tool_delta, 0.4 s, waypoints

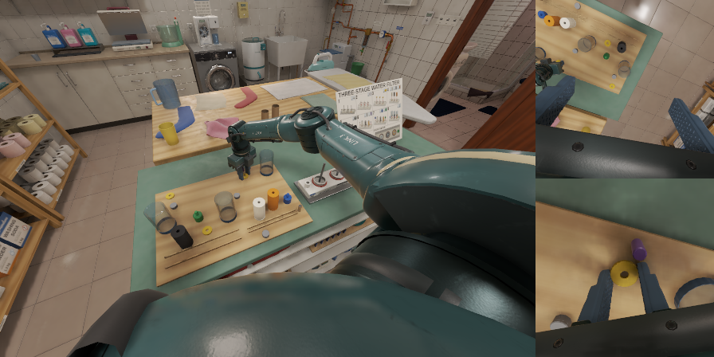R -98 541 549, 0 100 1, 62 0 79, 30. L -242 -7 222, 0 100 0, -82 0 -57, 110. Base. Head -34 46. Camera 562, 0 72 70, 100 0 0

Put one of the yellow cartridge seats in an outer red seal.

R499500483500500500496 B500500500 E501499
